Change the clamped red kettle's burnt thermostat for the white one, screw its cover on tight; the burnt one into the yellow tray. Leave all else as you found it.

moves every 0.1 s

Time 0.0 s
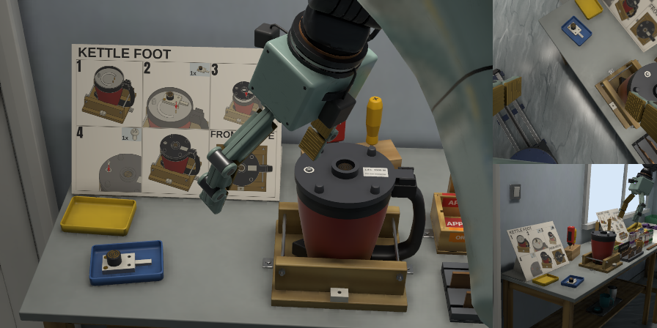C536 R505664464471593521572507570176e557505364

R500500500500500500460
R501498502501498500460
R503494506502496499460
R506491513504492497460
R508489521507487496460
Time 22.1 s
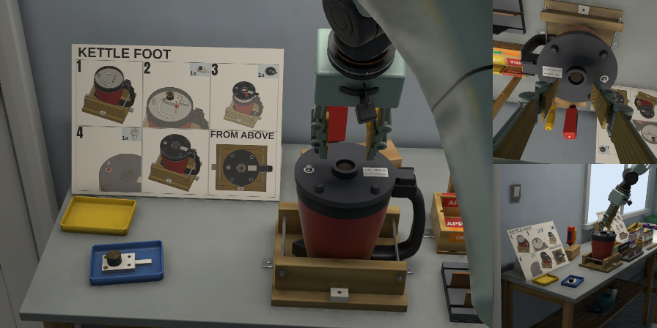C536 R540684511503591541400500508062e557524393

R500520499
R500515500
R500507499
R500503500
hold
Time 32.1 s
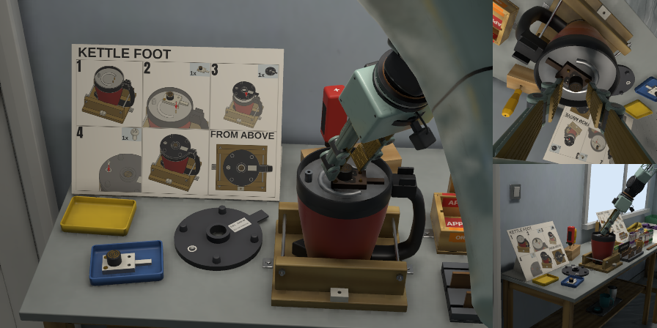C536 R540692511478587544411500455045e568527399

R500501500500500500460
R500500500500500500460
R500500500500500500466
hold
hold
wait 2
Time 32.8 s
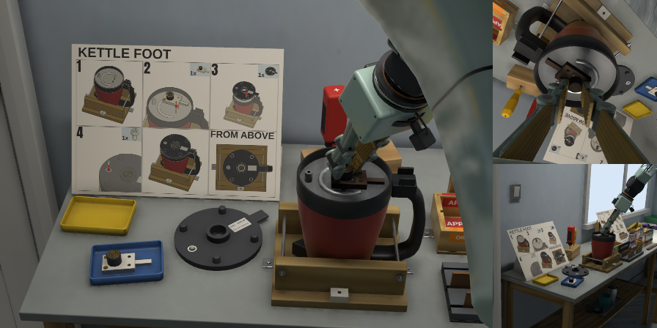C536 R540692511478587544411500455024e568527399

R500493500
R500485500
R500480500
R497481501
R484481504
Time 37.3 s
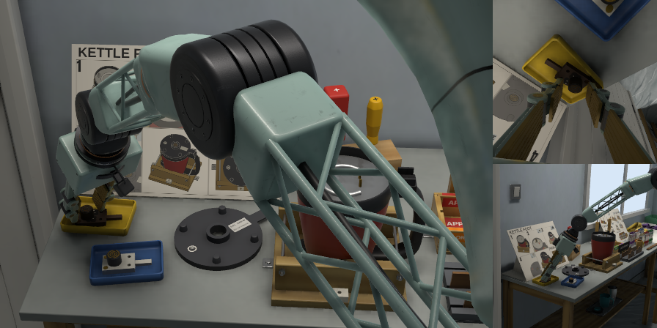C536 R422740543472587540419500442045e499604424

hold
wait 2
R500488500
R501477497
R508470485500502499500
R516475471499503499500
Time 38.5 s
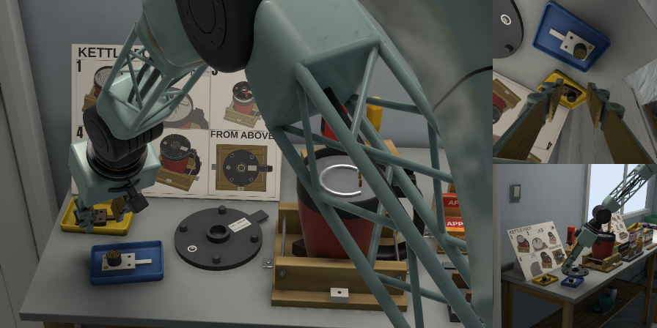C536 R437726517476586544412500452045e503570410

R513500476497504498500
R507501488
hold
R500501500498500498500
R500501500
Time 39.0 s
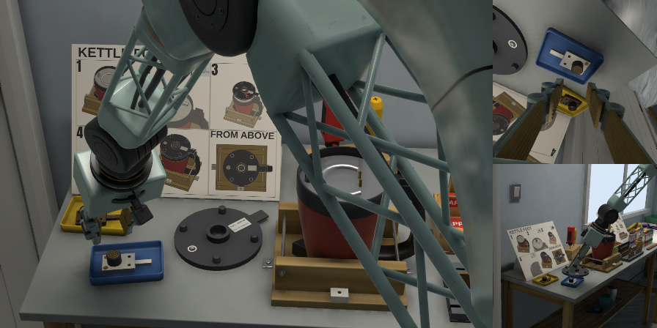C536 R440726511478588543411500455045e504566407

hold
R500502500
R500509500
R499517501500501500500
R499523502
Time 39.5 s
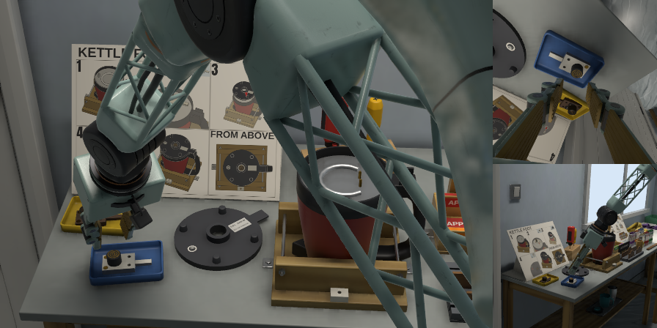C536 R440730511479588542410500456045e503569408

R500525501
R500521500
R500515500
R500507500
R501502500
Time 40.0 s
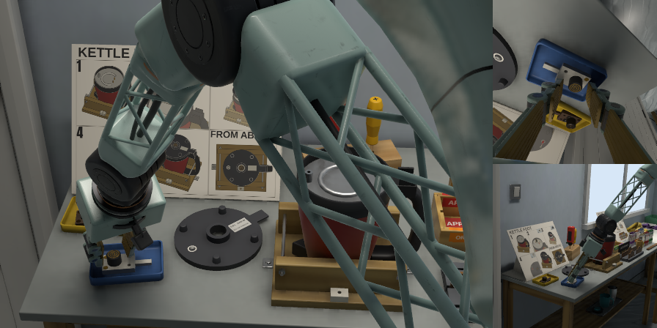C536 R440739511479588542410500456045e500576411

hold
hold
hold
R500500500500500500460
R499500500500500500460
R500501500500500500460
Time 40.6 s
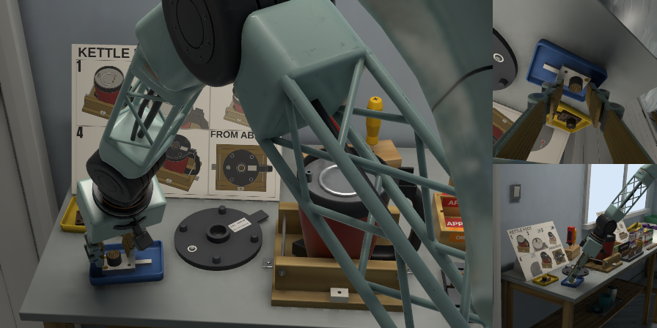C536 R440739511479588543410500456038e501575411

R500501500500500500460
R500500500500500500468
hold
hold
hold
R500490500
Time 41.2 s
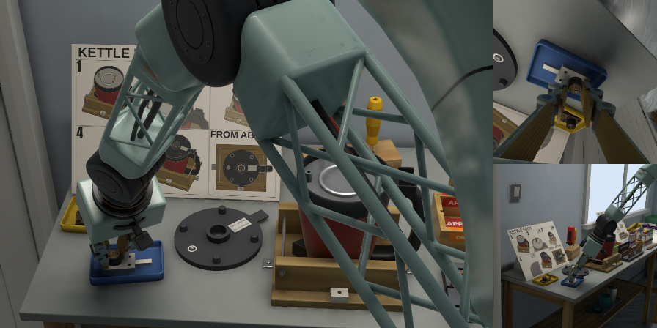C536 R440739511479588543410500456024e500576411

R502478500
R509467500
R517463500
R527462499499501500500
R534463499499502500500
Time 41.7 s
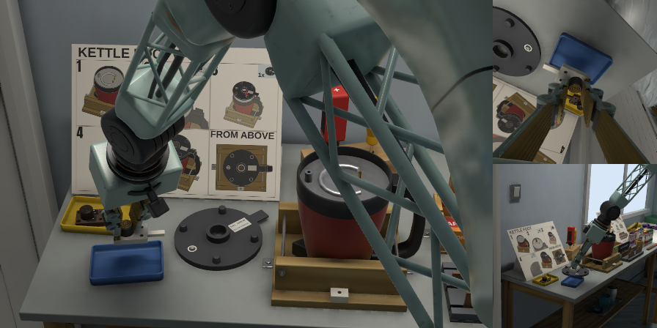C536 R449720511479588544410500457024e508562407

R539466500499503499500
R540468500
R541468500499502499500
R541468500499503499500
R541467500
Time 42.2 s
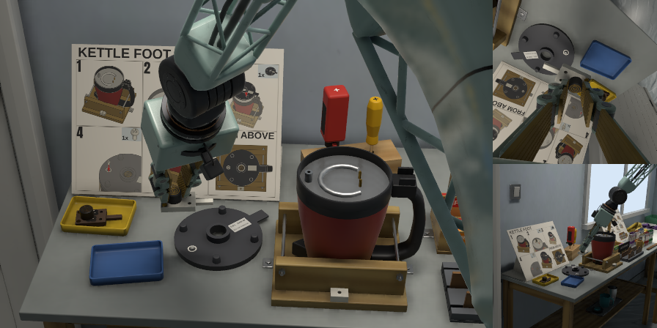C536 R471702511481587545408500461024e523544401

R541467501499502499500
R541468501498503499500
R540468500
R542470500499502499500
R545473501500503499500
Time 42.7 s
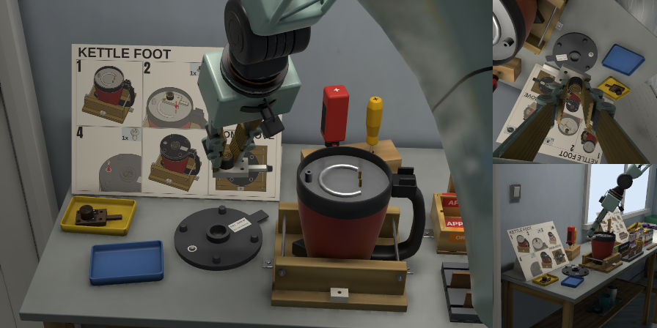C536 R494684511482588545407500464024e539530394

R548481500499503499500
R551486500499503499500
R552491501499503499500
R552495500499503499500
R552497501500503499500
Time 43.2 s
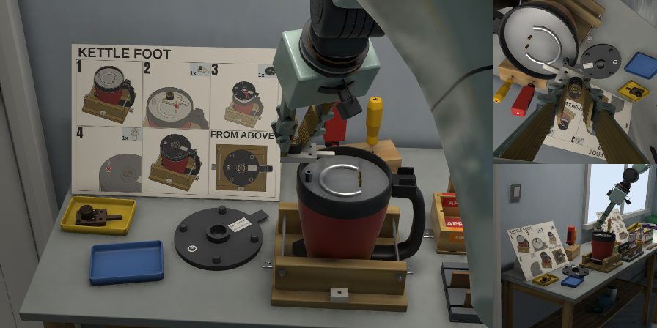C536 R522678511485588545405500469024e554523390

R551499500500503499500
R545508500500503499500
R536518500
R521521500
R508518499
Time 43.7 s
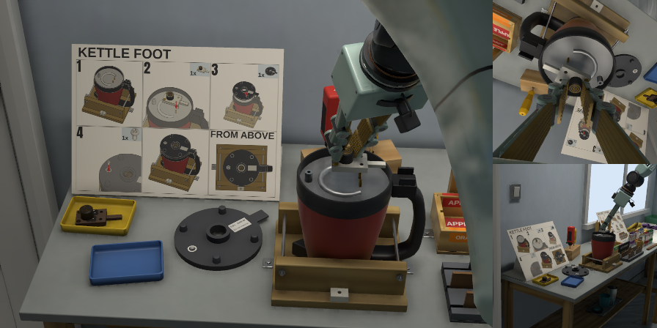C536 R540685511486588546404500471024e565523393

R501511499
hold
R500500499
R500500500499500500500
hold
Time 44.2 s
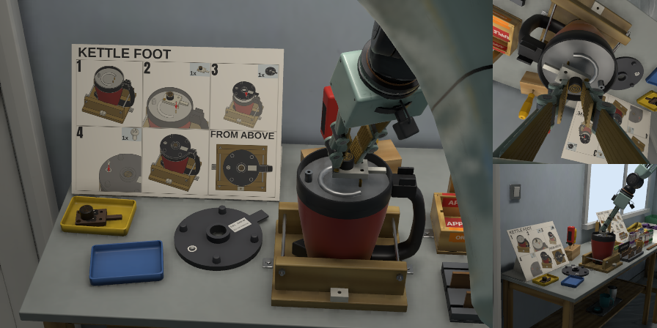C536 R540686511487588545404500472024e564524395

hold
R500503499
R500506499501500501500
R500508500
R500509500
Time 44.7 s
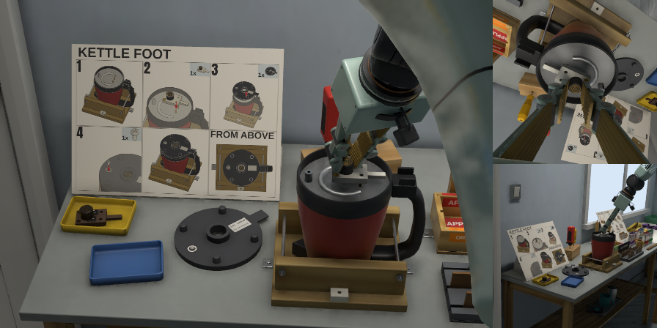C536 R540689511486588546404500472024e564525396

R500509500
R500508500
R500505500
hold
hold
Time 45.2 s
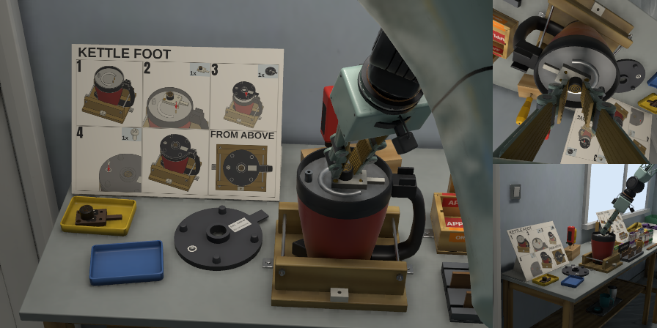C536 R540692511486588546404500472024e564527398

R500500500500500500500
hold
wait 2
R500500500500500500520
hold
hold
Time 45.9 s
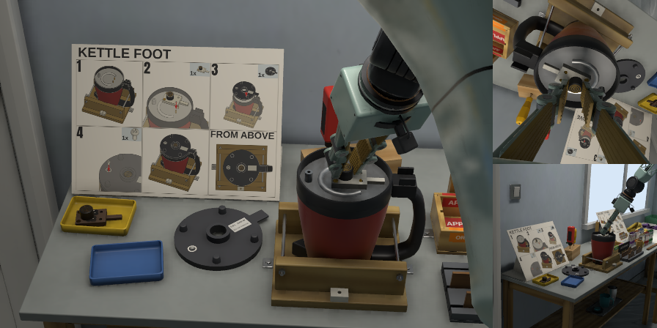C536 R540692511486588546404500472028e564527397

hold
hold
hold
hold
R500491500
R498481500499499500517
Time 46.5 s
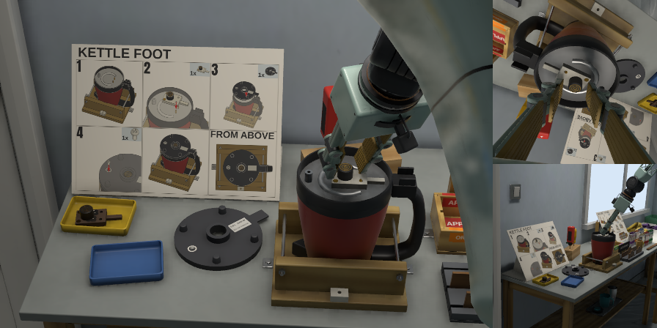C536 R540691511486588546404500472044e564526397

R486476504499497500500
R471479511499495500500
R458489515498493499500
R451498516498491499500
R448506518498489499500
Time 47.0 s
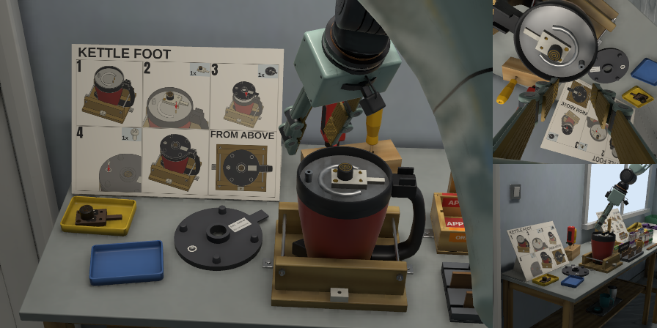C536 R523682517483589541408500462062e557527396

R449508518498488500500
R452515516499490501500
R457526515500492501500
R462536512501494501500
R469542510501495501500
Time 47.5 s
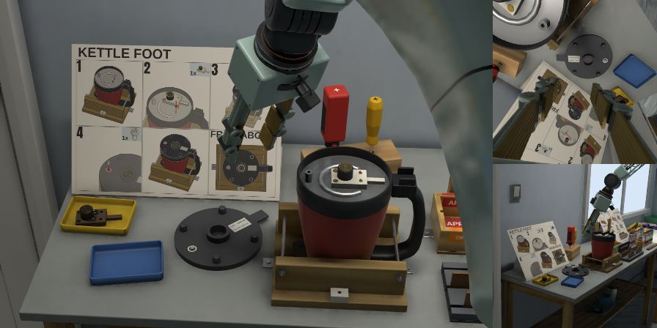C536 R499693525479592534415500447062e544542408

R474546509501495502500
R477549508500495502500
R482549506501496501500
R486548504501497501500
R491540502
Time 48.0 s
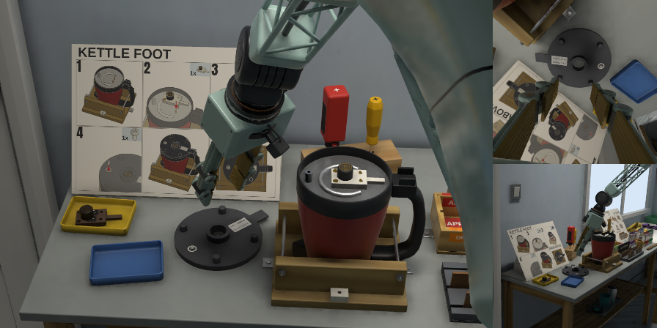C536 R487719529477592531420500440062e536562421

R496530502
R498515500
R500505500
hold
hold
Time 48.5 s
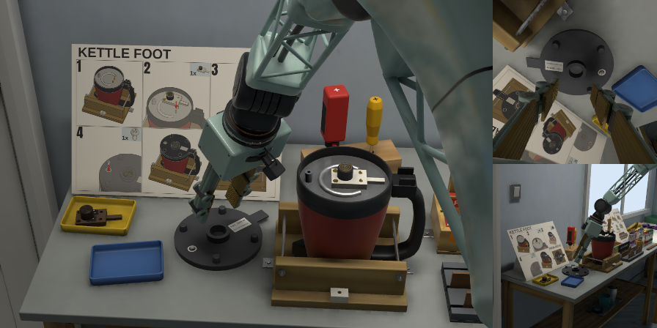C536 R486727529476592532420499440062e535567423

R500509501
R500518501501500501500
R500525501
R501525500501500500500
R500520501
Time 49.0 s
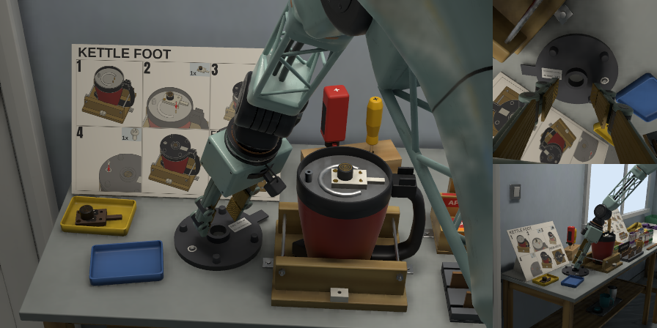C536 R486737530475591533420499440062e534573427

R500515500
R500507500
R500502500
hold
hold
R500500500500500500460
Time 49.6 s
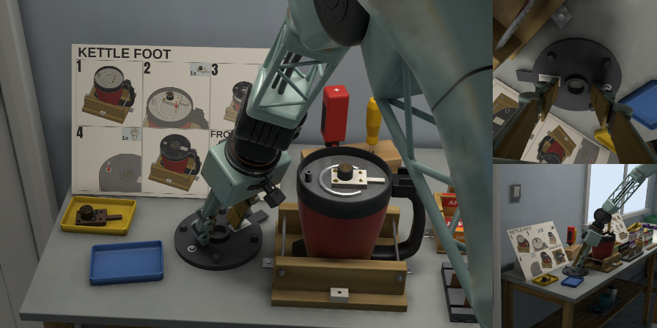C536 R486741530475591533420500440062e533576428

R500500500500500500460
R500501500500500500460
R500501500500500500460
R500500500500500500460
R500500500500500500490
R500500500500500500490
R500500500500500500490
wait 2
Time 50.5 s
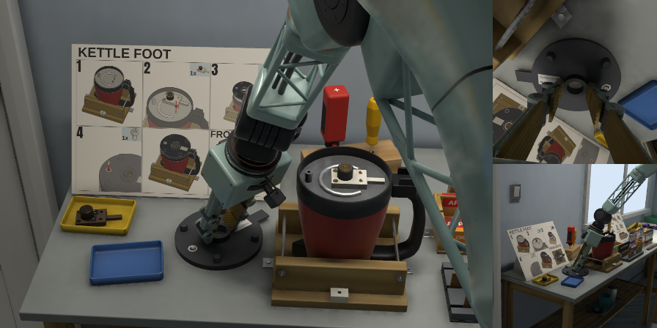C536 R486741530475591533420500440044e533576428

hold
hold
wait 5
R500489500
R500477500
R501465499
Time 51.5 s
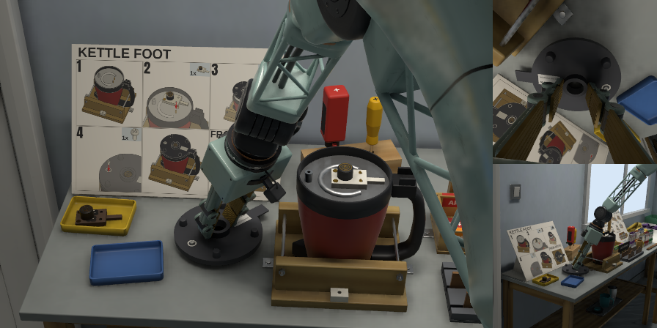C536 R486736530475591533420500440044e534573426

R501460499
R503453499
R504449498
R506448498499502500500
R508448497499504500500
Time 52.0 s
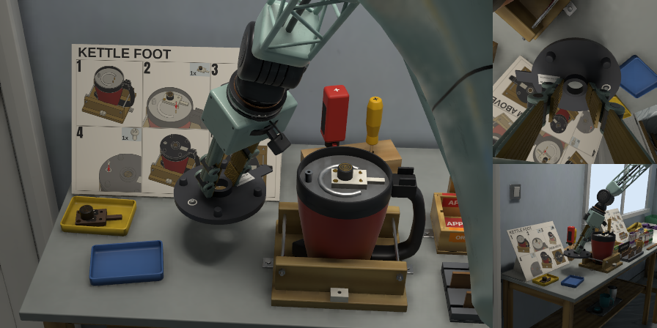C536 R488714529475591534420500441044e538556417

R510448497500505500500
R512449496500505499500
R518453494499505499500
R525460491499507500500
R532472489499512500500
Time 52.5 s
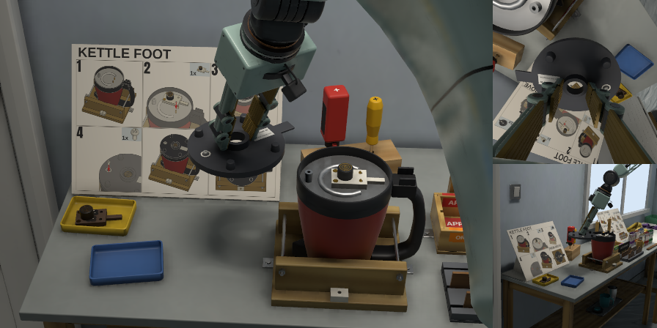C536 R497684526479591537413500450044e545538404

R537482488499516499500
R542490486499518499500
R546494484499519499500
R547495483499519499500
R546495484499518498500
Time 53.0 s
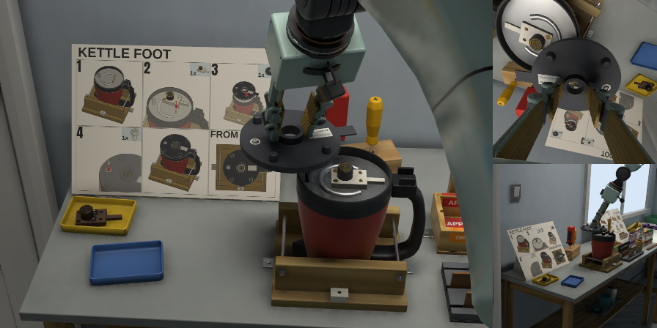C536 R520678518490590542402498481044e553527395

R538497487499518498500
R531501490498518498500
R529510491498513498500
R527516491499507498500
R517519494
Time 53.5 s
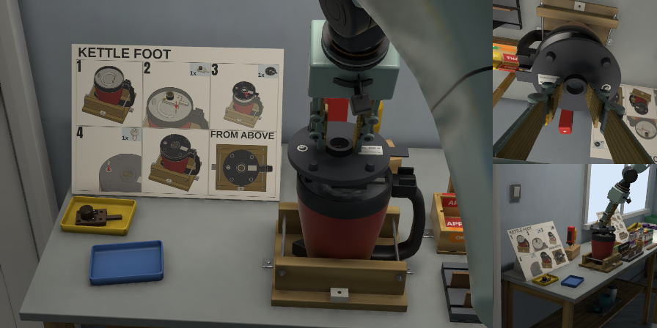C536 R538681512502591542400499506044e557524392

R506518498
R500511499
hold
hold
hold
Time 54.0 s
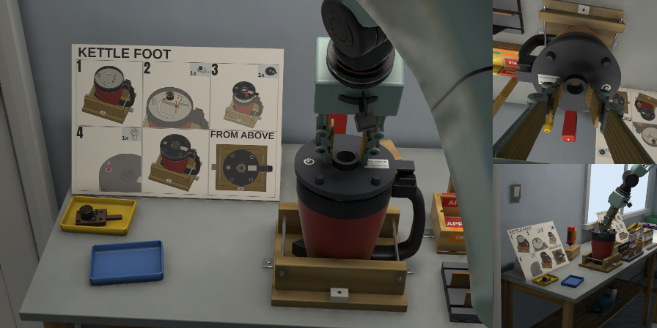C536 R540686511503591541400500507044e557526394

hold
hold
R501503500
R501506500
R500507500
R500506500
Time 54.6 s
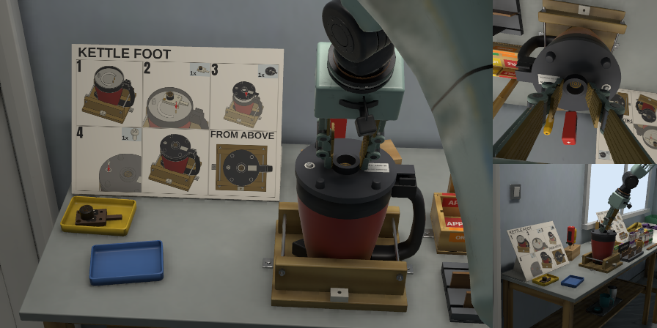C536 R540688511503591541400500507044e557527396

R500504500
hold
hold
R499500501
hold
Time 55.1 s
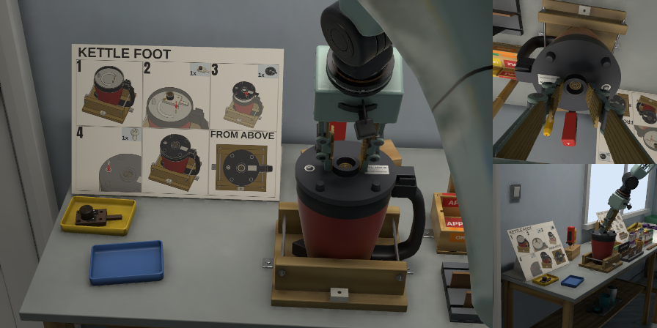C536 R540689511503591541400500507044e556527396

R499502500
R499504500500500500522
hold
R500503500
hold
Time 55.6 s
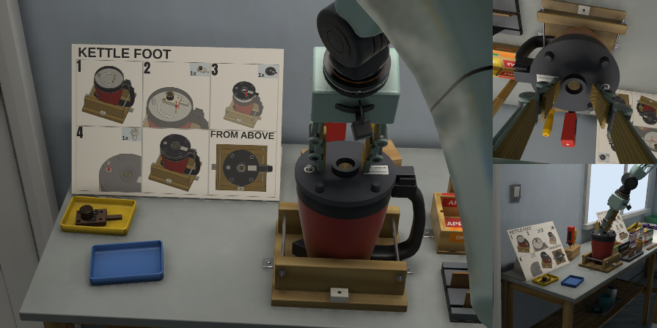C536 R539690511504591541400501507065e556528397

hold
hold
R500502500500500501460
R500502500500500501460
R500502500500500500460
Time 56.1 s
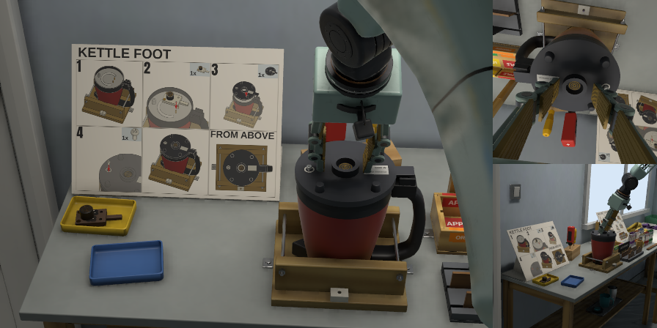C536 R540689511503591541400500507062e556528397

R500503500500500500460
R499503500500500501460
R500503500500500501490
R500503500500500501490
R500503500500500501490
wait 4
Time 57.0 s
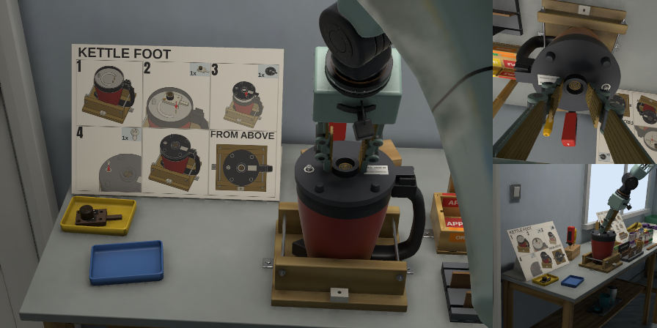C536 R540689511503591541400500507044e556527397

R499503500
hold
R498503500
hold
R499503500
hold
hold
R500503499
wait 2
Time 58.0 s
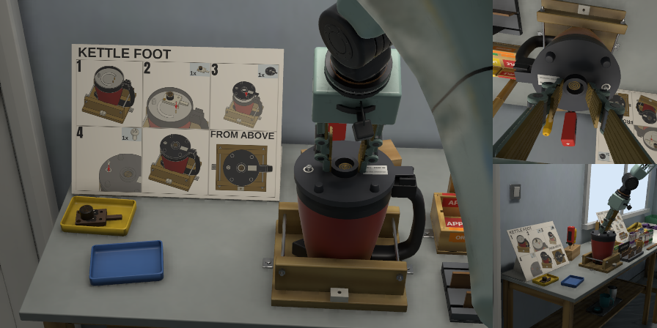C536 R539689511503591542400500507044e556527396

hold
R500504499
hold
hold
R500502499
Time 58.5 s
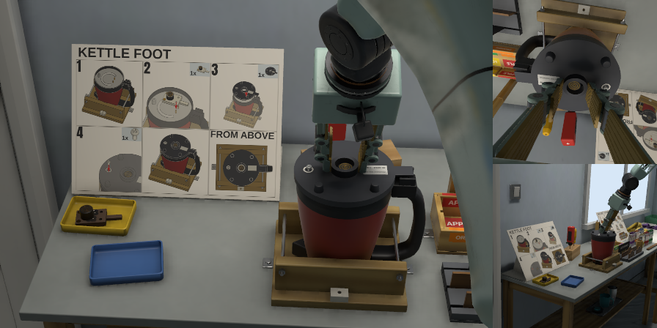C536 R539689511503591542400500507044e556527396

R501501499
hold
hold
hold
R500500500500500499522
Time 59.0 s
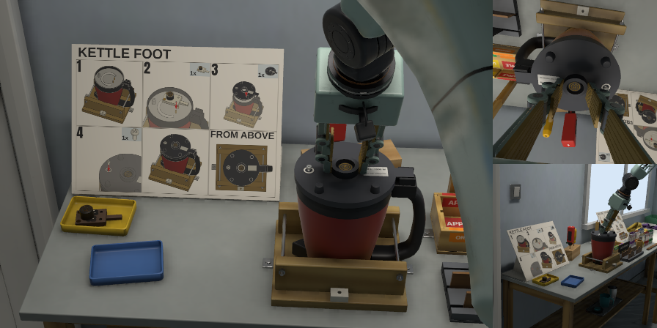C536 R540690511502591541400499507044e557527396

hold
hold
hold
hold
hold
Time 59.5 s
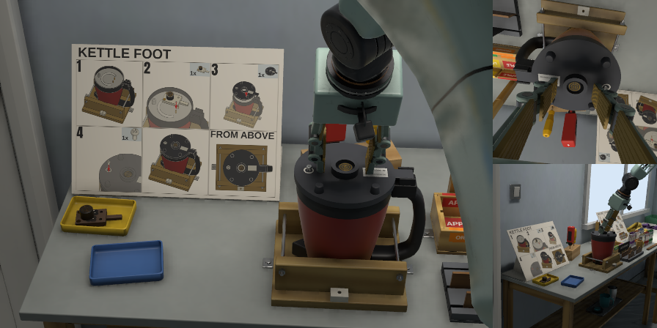C536 R540690511503591541400500507066e556527396

R500491500
R500482502
R500475507
R501477517500499500500
R502487531500496500500
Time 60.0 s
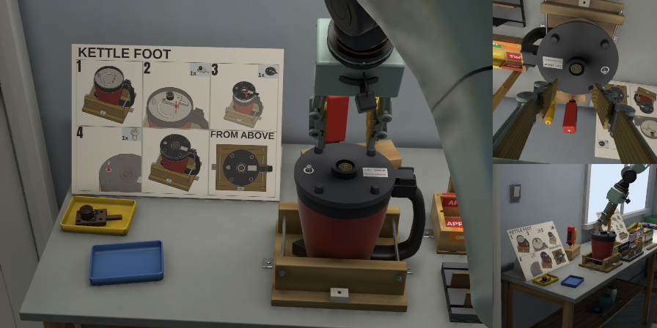C536 R540680514502591542400500507066e558525393

R504496543499493500500
R504505549500492500500
R504506549501492500500
R504507548502493500500
R504508549502494501500
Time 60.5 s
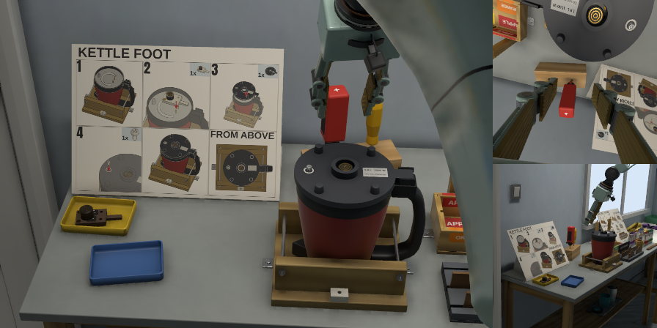C536 R542681542497592539400500492066e561539409

R503507547502494501500
R504506544503494501500
R503506534503495500500
R502504524503496500500
R500502512
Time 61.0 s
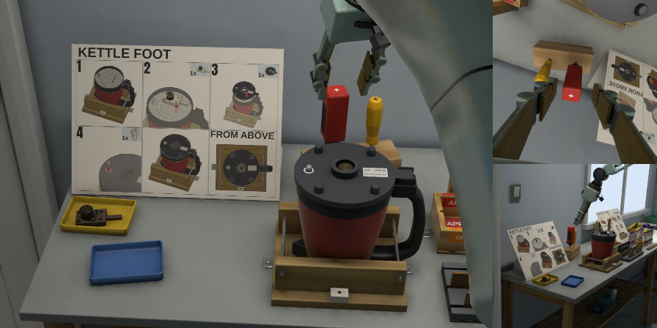C536 R543684561493592538402500482066e563555422

R501501504
hold
hold
hold
hold
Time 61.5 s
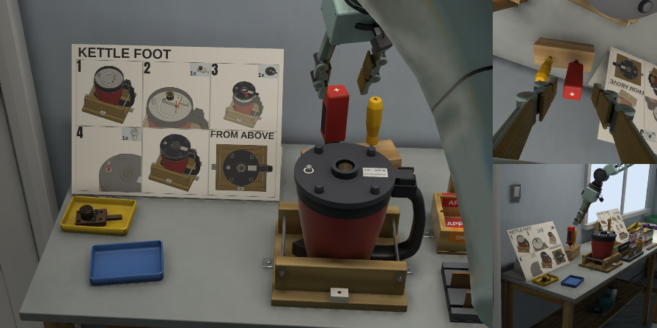C536 R543684561493591540402500482066e563555422

R500510505
R499521510
R498536514500500501500
R497542516
R498544516
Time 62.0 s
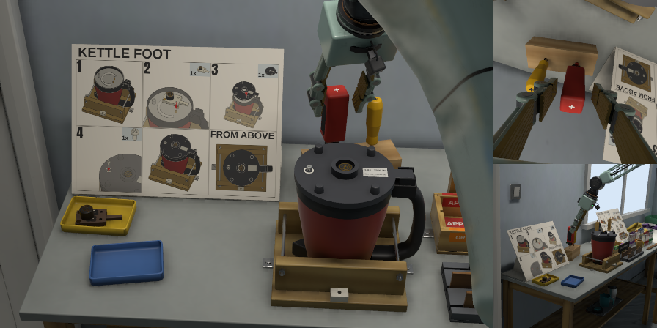C536 R542700568492592539402499482066e563566430

R497542515
R498530511
R499520508
R500509504
R500504501
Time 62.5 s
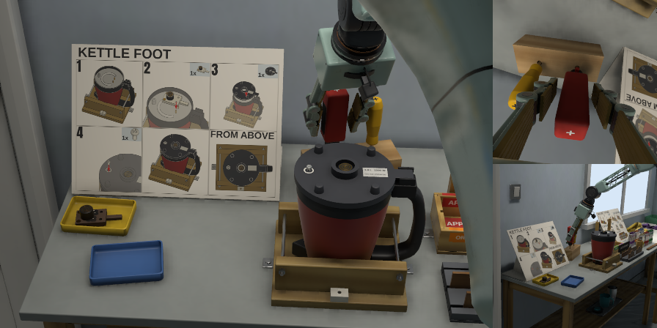C536 R541713572492591540402499482066e562578436

hold
hold
hold
R500500500500500500460
R500500500500500500460
R500500500500500500460
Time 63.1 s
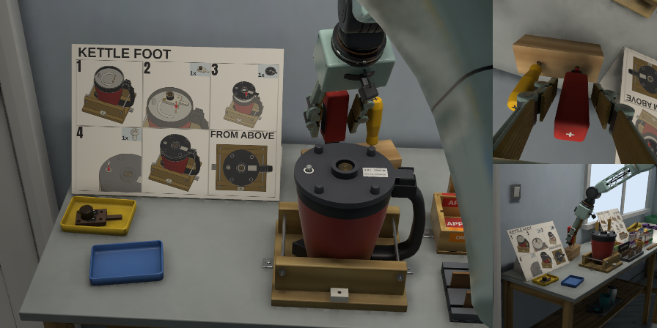C536 R541713572492591540402499482060e562578436

R500500500500500500460
R500500500500500500460
R500500500500500500490
R500500500500500500490
R500500500500500500490
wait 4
R500489500
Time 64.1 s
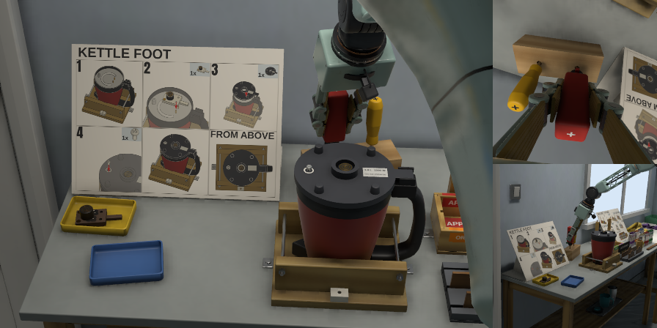C536 R541713572492591540402499482041e562578436

R500476500
R500461500
R500455499
R500451493
R499451486
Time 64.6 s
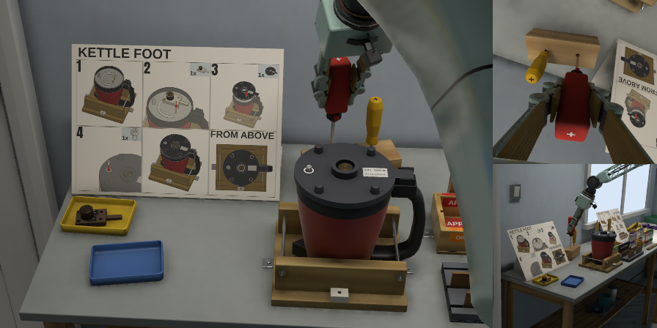C536 R541693571492591540402499482041e563567430

R499453477500502500500
R498456470499503499500
R498457465499503499500
R498458465498503499500
R498459464497503500500
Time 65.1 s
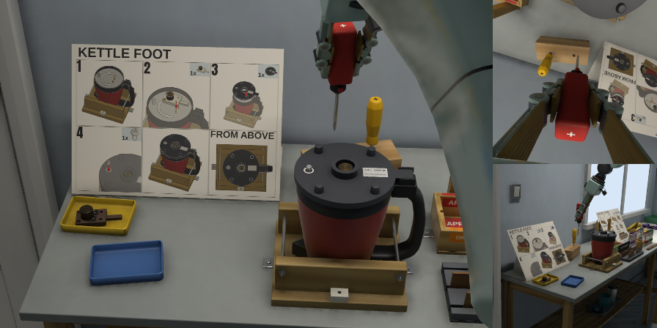C536 R540669555494590543401500487041e562543413

R498460462497503500500
R499466458498504500500
R498473454498504499500
R497483451498504499500
R497492448497504499500
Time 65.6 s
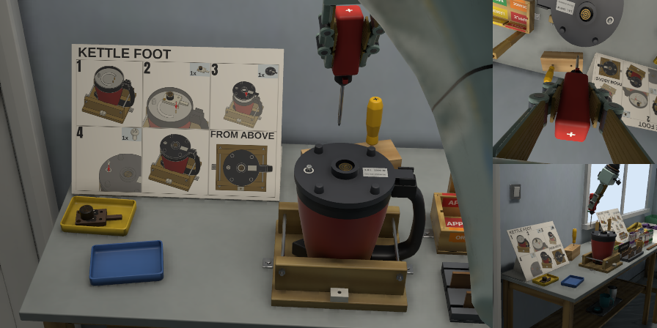C536 R539653531497590543400500494041e562522392

R498497446497504499500
R497499445497505500500
R497499445497505500500
R498500446497505499500
R497502446497505499500
